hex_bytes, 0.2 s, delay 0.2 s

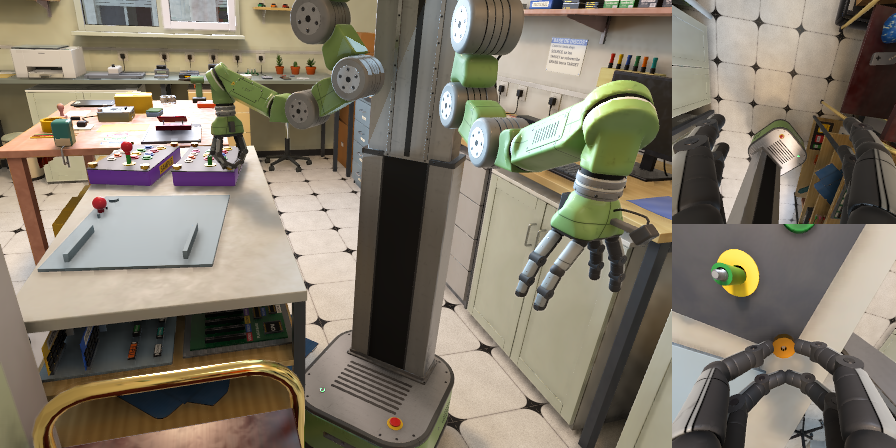R -308 421 1354, 7 99 -11, 85 0 52, 18, tips 18 -17 146, 18 17 146, -18 6 141, -18 -4 141. L 365 356 588, 0 100 0, -93 0 -37, 126, tips 18 74 147, 18 -74 147, -18 -74 147, -18 74 147. Base. Camera 494, 1 41 91, 100 -3 0

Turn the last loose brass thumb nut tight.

80D7B68028967F9C69FA980A8387C48007C478E8007BE7AC80084E7B4800800800800800800000800800800800800800800800800800800800800800800
